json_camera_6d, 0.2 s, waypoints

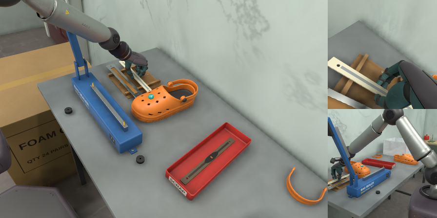R -119 -146 1049, -8 70 71, 83 -35 43, 17, tips 15 29 124, 24 60 126, 7 61 125, -9 41 58, -20 38 56. Camera 1468, 9 -71 -70
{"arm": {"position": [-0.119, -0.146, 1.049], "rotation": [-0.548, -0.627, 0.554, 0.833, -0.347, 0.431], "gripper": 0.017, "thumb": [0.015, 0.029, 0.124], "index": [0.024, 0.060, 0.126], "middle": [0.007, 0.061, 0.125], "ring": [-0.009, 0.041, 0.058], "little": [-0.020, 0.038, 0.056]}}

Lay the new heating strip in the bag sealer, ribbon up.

{"arm": {"position": [-0.116, -0.167, 1.029], "rotation": [-0.548, -0.627, 0.554, 0.833, -0.347, 0.431], "gripper": 0.002, "thumb": [0.017, 0.049, 0.117], "index": [0.022, 0.049, 0.122], "middle": [0.006, 0.053, 0.121], "ring": [-0.010, 0.040, 0.058], "little": [-0.020, 0.038, 0.056]}}
